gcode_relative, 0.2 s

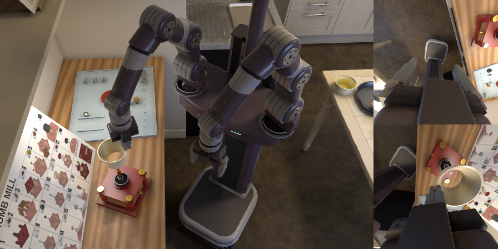R 413 -243 309, 0 -1 -100, 83 -56 1, 5. L 346 57 336, 0 0 -100, 0 -100 0, 94. Base. Camera 883 302 1292, -53 -33 -78, -53 85 0

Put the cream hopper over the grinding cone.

T1 G91 G1 X4.2 Y7.5 Z-37.6 A0.0 B0.0 C1.0 S0.0
T2 G91 G1 X0.2 Y0.4 Z-0.1
